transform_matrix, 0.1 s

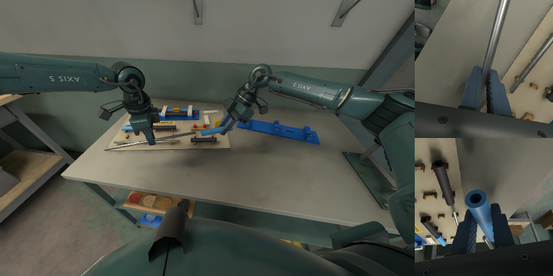R 482 -147 945, -4 52 -85, -100 -8 0, 20. L 479 103 941, -1 0 -100, 100 8 -1, 9. Base. Head -12 44. Camera 110 -16 1272, 71 -14 -69, -20 -98 0
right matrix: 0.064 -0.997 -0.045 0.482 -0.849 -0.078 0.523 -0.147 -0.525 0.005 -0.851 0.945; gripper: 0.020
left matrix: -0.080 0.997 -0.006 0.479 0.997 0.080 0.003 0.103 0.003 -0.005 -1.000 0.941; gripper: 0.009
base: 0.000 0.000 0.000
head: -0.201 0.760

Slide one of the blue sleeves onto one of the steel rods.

right matrix: 0.063 -0.997 -0.044 0.493 -0.849 -0.077 0.523 -0.145 -0.525 0.005 -0.851 0.941; gripper: 0.000
left matrix: -0.080 0.997 -0.006 0.479 0.997 0.080 0.002 0.103 0.003 -0.006 -1.000 0.941; gripper: 0.000
